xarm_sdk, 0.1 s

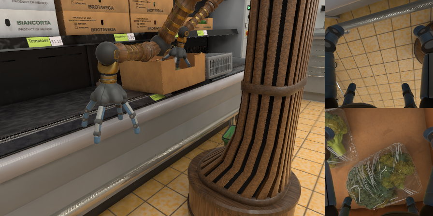R 665 -231 765, 24 10 -97, -84 -47 -26, 195, tips 0 -125 169, 125 0 169, 0 126 169, -126 0 169. L 294 625 701, 6 5 -100, 51 -86 -1, 195, tips 0 110 179, 110 0 179, 0 -110 179, -110 0 179. Camera -405 1072 1052, 64 -69 -33, -74 -67 -3
right.set_servo_cartesian([665.3, -230.8, 764.5, -165.2, -1.9, -61.1])
right.set_gripper_position(850)
right.move_thumb(0.0, -125.1, 169.4)
right.move_index(125.0, 0.4, 168.8)
right.move_middle(0.3, 125.9, 169.0)
right.move_ring(-125.5, -0.1, 168.8)
left.set_servo_cartesian([293.7, 624.5, 701.2, -179.2, -4.5, 30.7])
left.set_gripper_position(850)
left.move_thumb(0.0, 109.8, 178.8)
left.move_index(109.8, 0.0, 178.8)
left.move_middle(0.0, -109.9, 178.8)
left.move_ring(-109.8, 0.0, 178.8)

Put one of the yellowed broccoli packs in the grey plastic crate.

right.set_servo_cartesian([654.5, -225.0, 758.7, -166.3, -1.4, -66.1])
right.move_thumb(0.0, -125.0, 168.8)
right.move_middle(-0.6, 123.3, 170.4)
right.move_ring(-116.1, 1.9, 173.4)
left.set_servo_cartesian([293.8, 624.5, 701.3, -179.2, -4.6, 30.7])
